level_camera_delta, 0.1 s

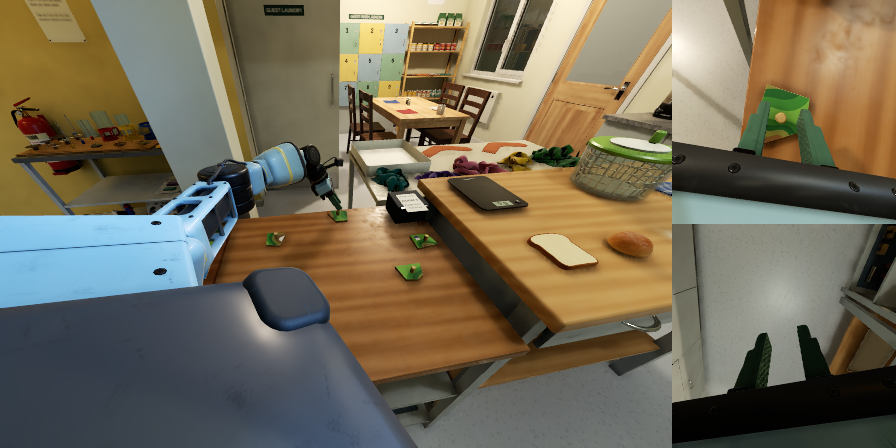R 427 273 -237, 0 100 0, -56 0 83, 30. L 7 454 705, 50 87 4, 10 0 -100, 30. Base. Head 56 38. Camera 513, 0 61 79, 100 0 0

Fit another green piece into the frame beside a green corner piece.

R500500500 L499512500 B500500500 E500500
